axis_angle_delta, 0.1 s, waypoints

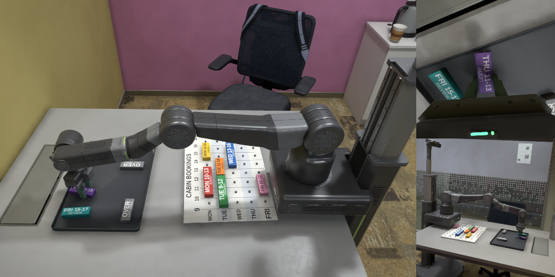R 845 13 22, 0 0 -100, -22 -97 0, 31. Base. Camera 400 793 932, 0 -77 -64, -100 -1 1

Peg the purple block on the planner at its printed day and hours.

position: 0.0 0.0 0.3; rotation: -0.37 -0.30 -0.88 0.7; gripper: 2.1
base: 0.0 0.0 0.0
